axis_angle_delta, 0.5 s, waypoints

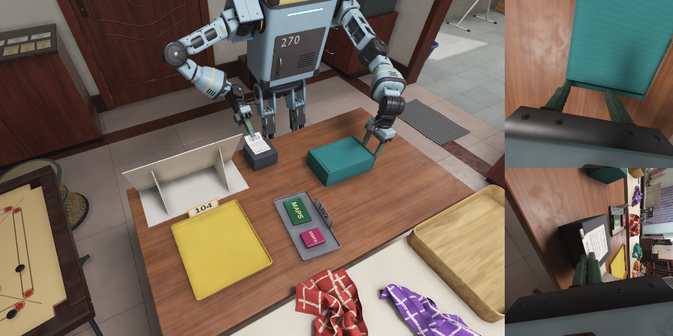R 303 -342 92, 83 5 -56, 56 3 83, 2. L 599 81 96, 0 -11 -99, -100 1 0, 63. Base. Camera 1210 -723 916, -63 26 -73, 40 92 -2

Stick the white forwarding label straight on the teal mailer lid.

right position: 0.3 0.1 1.0; rotation: 0.20 -0.93 -0.30 1.6; gripper: 0.0
left position: 0.0 0.0 -1.0; rotation: 0.78 0.41 0.47 0.3; gripper: 6.4
base: 0.0 0.0 0.0
